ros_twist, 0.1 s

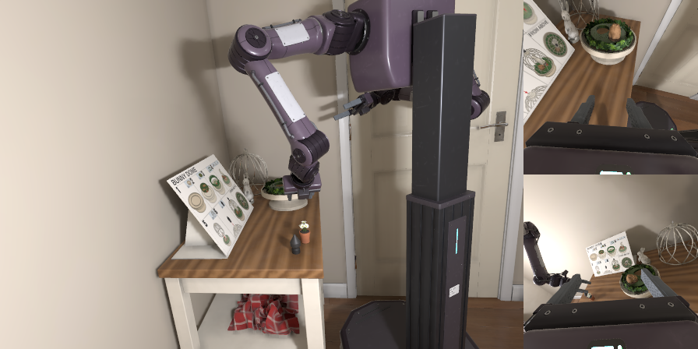R 318 13 380, 17 96 -23, 88 -26 -40, 110. L 116 365 141, 69 -30 -66, -40 -92 -1, 58. Base. Camera -665 811 448, 90 -37 -24, -40 -91 -12

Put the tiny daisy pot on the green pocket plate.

right_twist: {linear: {x: 0.000, y: 0.000, z: 0.000}, angular: {x: 0.00, y: 0.00, z: 0.00}}
right_gripper: {position: 0.110}
left_twist: {linear: {x: -0.188, y: 0.079, z: -0.070}, angular: {x: -0.01, y: 0.00, z: 0.15}}
left_gripper: {position: 0.058}
cmd_vel: {linear: {x: 0.000, y: 0.000}, angular: {z: 0.00}}
